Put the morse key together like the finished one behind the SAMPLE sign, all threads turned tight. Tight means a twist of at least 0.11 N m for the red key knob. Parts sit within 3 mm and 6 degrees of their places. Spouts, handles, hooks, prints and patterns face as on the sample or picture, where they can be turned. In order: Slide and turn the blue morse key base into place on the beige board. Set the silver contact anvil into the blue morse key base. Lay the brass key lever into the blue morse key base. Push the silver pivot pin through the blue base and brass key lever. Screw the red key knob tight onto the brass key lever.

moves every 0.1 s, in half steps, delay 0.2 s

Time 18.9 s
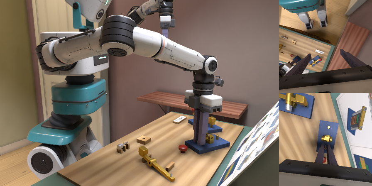C513 R551583419500600500543500410012e486495388 L530513511500600500514500599128e495458576

hold
R498500501
hold
hold
R500486500
R497468497500496500500
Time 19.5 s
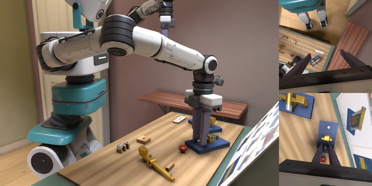C513 R551583419500600500543500410024e486495388 L530513511500600500514500599128e495458576

R485454486500480500500
R470450472501460497516
R453466458503438497500
R441488447503422497500
R438500442504416499500e431506440
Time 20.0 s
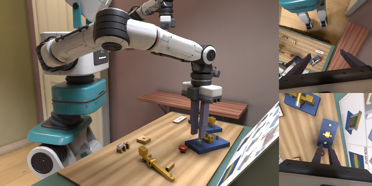C513 R546573415502600501562500421024e477490379 L530513511500600500514500599128e495458576

R436500443504414501500
R436500443504414501500
R434502443504414501500
R434502443504414501500
R436502443505414503500
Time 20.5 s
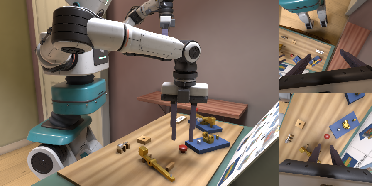C513 R528572399501600506599500490040e458495364 L530513511500600500514500599128e495458576

R439514448503420503500e447514479
R448526456503432503500
R471532474501460502500
R491534490
R499522498
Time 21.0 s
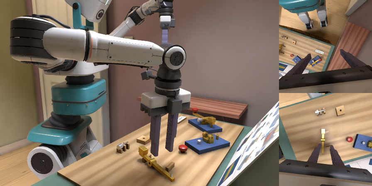C513 R513576385495599509582499557040e445500359 L530513511500600500514500599128e495458576

hold
hold
hold
R499502503500500500480
R499506504
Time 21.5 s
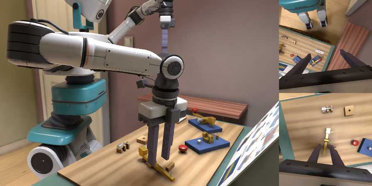C513 R512580385494600508581500559040e445501359 L530513511500600500514500599128e495458576

R499510504503500501500
R499510504
R499514503
R499518503
R500518500
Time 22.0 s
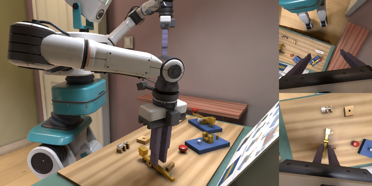C513 R512582386493599509581500559020e446501359 L530513511500600500514500599128e495458576

R500514500
R500508500
hold
hold
R500500500500500500480
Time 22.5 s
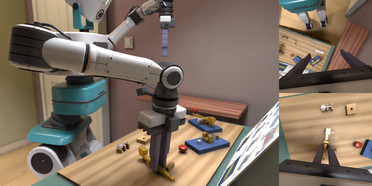C513 R512585386493599509581500559020e446502359 L530513511500600500514500599128e495458576

hold
hold
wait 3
R500486500
R500466500
R501440502
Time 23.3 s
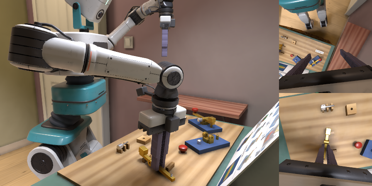C513 R512585386493599509581500559011e446502359 L530513511500600500514500599128e495458576

R503422503500502500500
R517422514499520498500e508474506
R535436531499542496500e520470510
R557462547498564494500e536474516
R571486559499580492500e549474522
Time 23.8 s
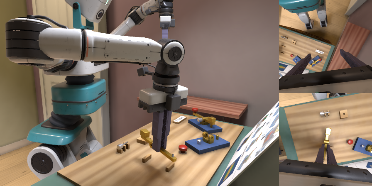C513 R514568388496600509587499550011e447496360 L530512511500600500514500599128e495458576

R576498562497586490500
R576500562494588489500
R576500562494590489500
R574498561493590492500
R573500559492588494500e584470574
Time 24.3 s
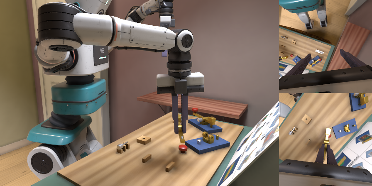C513 R534565404509600503596492475011e464489369 L530513511500600500514500599128e495458576

R571502557490586495500
R560514550492576494500
R546530540492562496500
R528536521497536499500
R509532508
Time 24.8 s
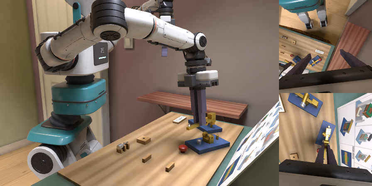C513 R552567419509599486551484415011e486486391 L530513511500600500514500599128e495458576

R500518500
hold
hold
hold
hold
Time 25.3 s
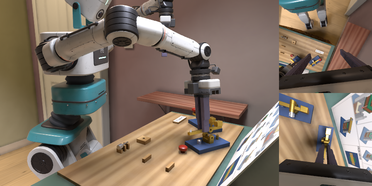C513 R554573421508599485542483411011e488488393 L530513511500600500514500599128e495458576

R499502498499502498500
R499506498
R499506498
R498506501
hold
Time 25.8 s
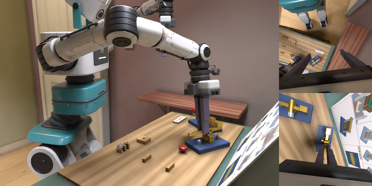C513 R554574421508598485541483411011e487489392 L530513511500600500514500599128e495458576

hold
R499500503
R499500503503500501500
R499500503509500503500
R500502500515500508500
R500504500515498508500
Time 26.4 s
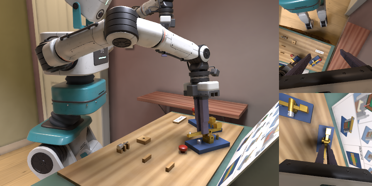C513 R554575421507599486541484410011e487490392 L530513511500600500514500599128e495458576

R502506499512500505500
R502510499511500503500
R501512497509500503500
R499512498
R500510500
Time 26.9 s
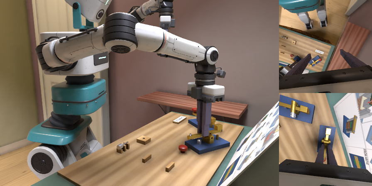C513 R554577421502600499542499409011e487494390 L530513511500600500514500599128e495458576

R500506500
R500504500
hold
hold
R500502500500500500513
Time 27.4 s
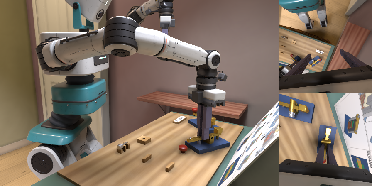C513 R554579421501600500542499409011e487495390 L530513511500600500514500599128e495458576

hold
hold
hold
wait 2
R500484500 L502506493501492504460
R496470499500498500518 L505516482501484508460
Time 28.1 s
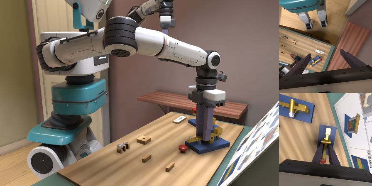C513 R554579421501600500542499409024e487495390 L530513511500600500514500599128e495458576

R467466494500492500500 L509528468500470513460
R429470489501486502500e453470452 L511538455499458517460
R403482485501482502500e436474438 L513544443498450521460
R385494482501478502500e424486432 L514548439495448523460
R377500482501474502500 L518550438492446521460
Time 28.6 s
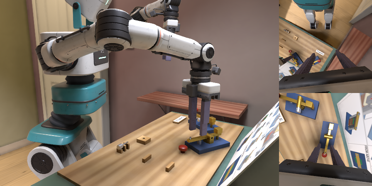C513 R544572419501600500549499413042e478489380 L532519502488599498487500599088e502462565

R377500482499474503500 L518548438490446522460
R377502482499476503500 L519546435488446521460
R377502482501476502500 L521546435485446517467e520530490
R377500482501474504500 L521546433482446516500e515528500
R377502482499476504500 L522546432481444514500e515530508
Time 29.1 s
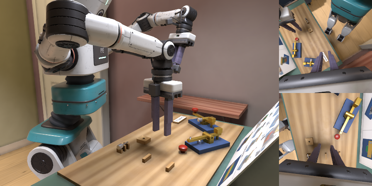C513 R511572415502600500567499426042e453492363 L537533485472594480439499579002e509472557

R390510485499478503500 L526548435479444513500e513528515
R410520487499482503500 L526546435476446512500
R447528492499490504500 L528544435478446509500
R482530497 L529544434477444505500
R497520499 L532544435474444504500
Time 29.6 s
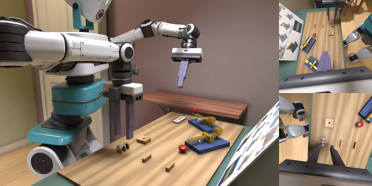C513 R482575411501600500581499441042e430503356 L543546466479584449408500538000e513479560

L533544437475446502500
L531542440477450499500
L527536447478454497500
L520524464484464495500
L512514477490478495500
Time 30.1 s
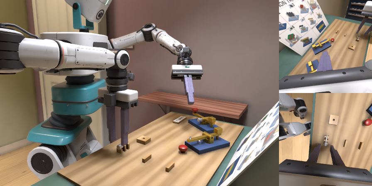C513 R482578411500600500581500441042e431503356 L552558449508570429401499488000e514482557

L507506489495490497500
L503502497
hold
hold
R501512502
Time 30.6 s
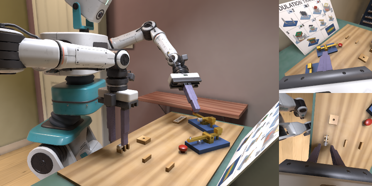C513 R482578411500600500581500441042e431503356 L555561445520564426404500474000e513480553

R501526504
R499530503
R501526502501502497500
R501516502
R498506501500500500500
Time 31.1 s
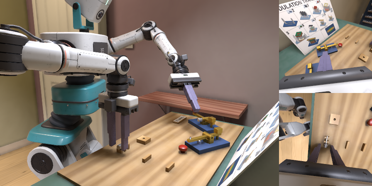C513 R482584411500600500581500441042e432504356 L555561444520564426403500474000e513480553

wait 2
R500500500500500500460
R502500499500500500460
R502500499500500500460
hold
R500500500500500500469
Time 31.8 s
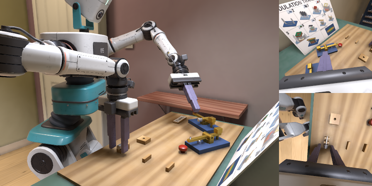C513 R482585411500600500581500441031e432504356 L555561444520564426403500474000e513480553

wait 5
R500500500500500500510
R500500500500500500506
hold
hold
hold
hold
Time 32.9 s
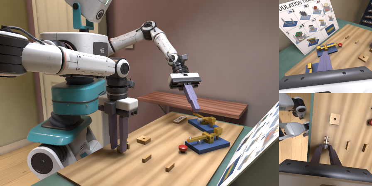C513 R482585411500600500581500441027e432504356 L555561444520564426403500474000e513480553

R500498500
R500496500
R500496500
hold
hold
R500500500500500500473
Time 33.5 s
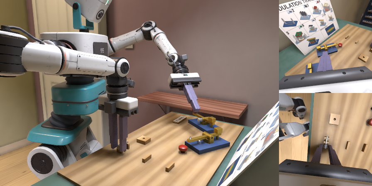C513 R482584411500600500581500441027e432504356 L555561444520564426403500474000e513480553

hold
hold
hold
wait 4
R498486501 L498508492
R500470500 L496520482
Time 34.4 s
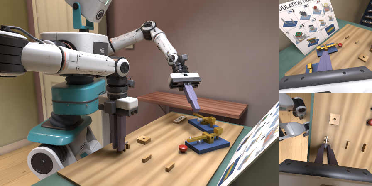C513 R482584411500600500581500441014e432504356 L555561444520564426403500474000e513480553

R512452498500496500500 L497534470
R529442497500490500500 L498546461
R564456496500478500500 L498548461
R597480494501466502500 L500544466
R613496493501460502500 L503540476
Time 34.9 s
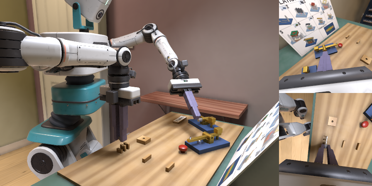C513 R486573411501600500584499446014e436500357 L554570437520564426403500474000e515487544

R617500492499458498500e582474528 L505534482
R617500490499458496500e580476535 L504526486
R618500490499458498500 L503520491
R619500492499458498500 L503514495
R619500492501458497500
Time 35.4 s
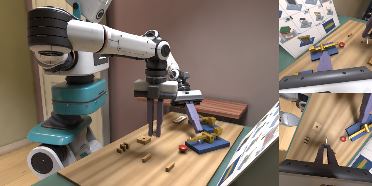C513 R517572408499600500598501481014e460493366 L554579431520564426403500474000e516495539

R619502492501458497500
R617502490499460496500
R610502490497462497500e572512569
R602500491499464496500e570512576
R588512493499468496500
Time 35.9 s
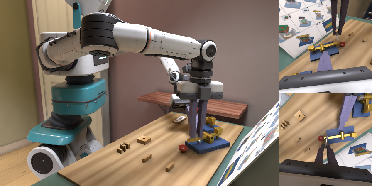C513 R550572406499600501598501520014e482496383 L555580431520564426403500474000e516495538

R568530497499474498500
R542538501497484499500
R516536503
R503524501
R499510498
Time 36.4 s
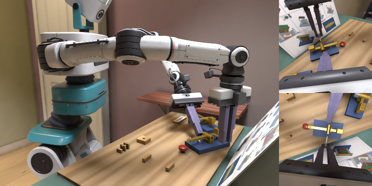C513 R568577407499600500591500542014e494503399 L555580431520564426403500474000e516495538

R499502498500500500500
hold
hold
R496500501 L501500497
R494500506 L503498495
R494500506 L502498493
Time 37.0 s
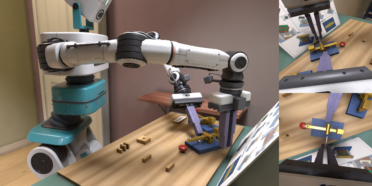C513 R568580407500600500590500543014e494503398 L555580431520564426403500474000e517495538

R496500508 L503500495
R497498509 L501500497
R495498512
R493500511
R492500515
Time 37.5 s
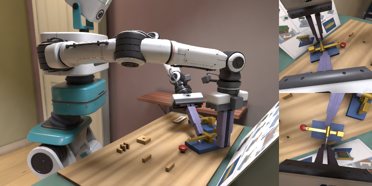C513 R567580409500600500591500542014e493502397 L555580430520564426403500474000e516496538

R492500515
hold
hold
hold
R491502519
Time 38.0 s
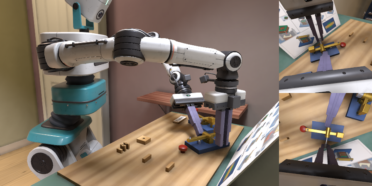C513 R566579409501600499591500542014e492502396 L555580430520565426403500474000e516496538

R488502527 L503500495
R485500532
R485500532 L504500492
R483502533
R484500535 L505500490
R485500532
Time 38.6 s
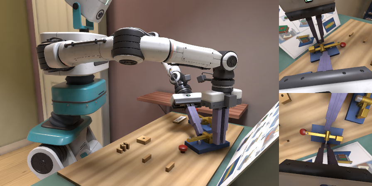C513 R564580413501600498591500542014e492501395 L555580430520565426403500474000e516496538

R486500530
R489500525
hold
hold
R493500513 L505500494
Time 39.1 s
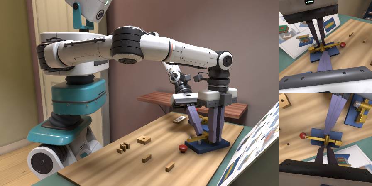C513 R563580416502600498591499542014e491500394 L555580430520565426403500474000e516495537

R497500505 L501500497
R498500501
R499500498503500501500
hold
hold
hold
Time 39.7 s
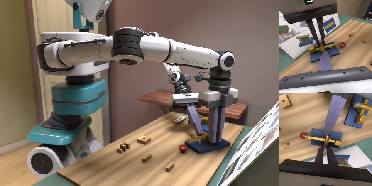C513 R563580416500600500591500542014e492501395 L555580430520564426403500474000e516496538

R495500510 L503500495
R491500519 L506500492
R490500520 L505500490
hold
R493500513 L503500495
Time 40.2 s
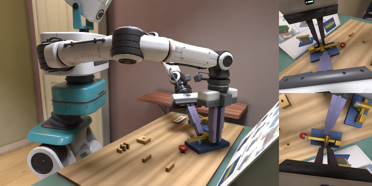C513 R563580416502600498591499541014e491500394 L555580430520565426403500474000e516496537

R497500505 L501500497
R497500503
hold
hold
R499500503501500502518 L502500499
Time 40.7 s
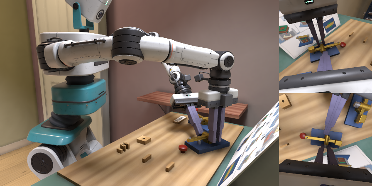C513 R563580416501600500591500542014e492501395 L555580430520564426403500474000e516496538

hold
hold
hold
hold
hold
R500500500
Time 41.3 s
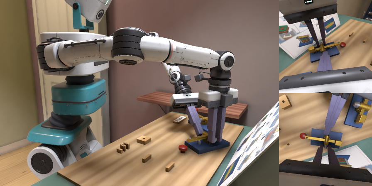C513 R563580417500600500591500542032e492501395 L555580430520564426403500474000e516496538

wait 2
R500488500 L499492504500498500500
R497476499500502500500 L501486510500496500540
R484466497500520500500 L514482510500494500500
R469466495500540500524 L531478505500490500500
R455476491500558500500 L539476502500486500500
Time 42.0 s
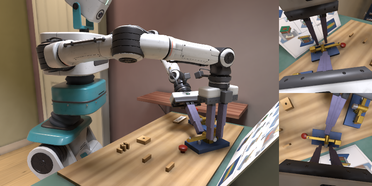C513 R561575416500600500593500536032e491498393 L557577431522564427404500471004e516493538

R444492490500570500500 L540476502500486500500
R443500491500574500500e461478458 L540478502500486500500
R444500490500574500500e461478462 L537480499500488500500
R443500491501574502500e461484464 L525492494500492500500
R444506490503572501500e462490466 L513504489
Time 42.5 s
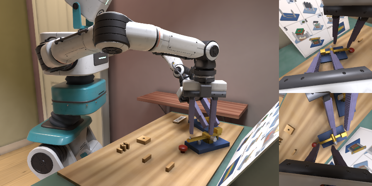C513 R547572414501600499596499473056e480492382 L567571432531564430409500460040e514488534

R451518492501564502500 L506508494
R462530493501550502500
R478532497500528500500
R494528500500510500500
R500516500
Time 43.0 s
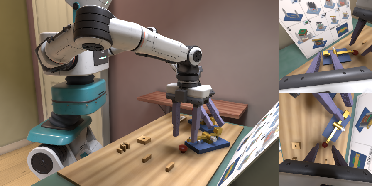C513 R535577412500600500571500429056e473492375 L569572430532564430409500458040e514490532

hold
hold
R500512500
R500526500
R500532500
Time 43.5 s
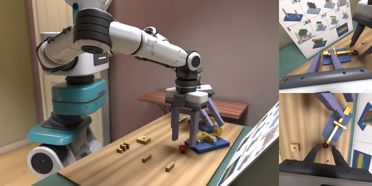C513 R535580412500600500570500429056e473493375 L569572430532564430409500458040e514490532

R500528500
R500516500
L500500500500498500500
hold
hold
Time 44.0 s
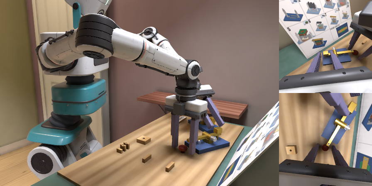C513 R535586412500600500570500429056e474496375 L569572430532564430409500458040e514489532

R500500500500500500468 L500500500
hold
hold
hold
hold
hold
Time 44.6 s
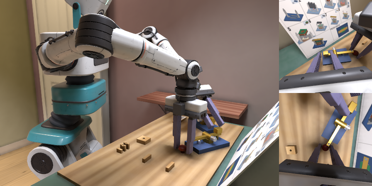C513 R535586412500600500570500429028e474496375 L569572430532564431409500458040e513489532

R500500500500500500495
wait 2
R500488500 L503504495
R500474500 L505510490
R500454500500498500500 L505512488
R503440501500494500500 L505510490
R511440507500476500500
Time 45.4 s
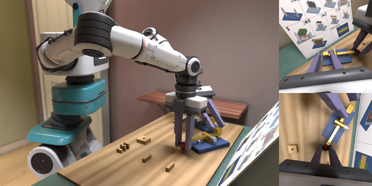C513 R535580412500600500571500429027e473494375 L570573429532564431409500458040e514492530

R520452510501456502500 L501500497502502499460
R525474513501446502500e521490521
R525496513500446500500 L500500500500500500500
R518508509499462498500
R510512505499480498500
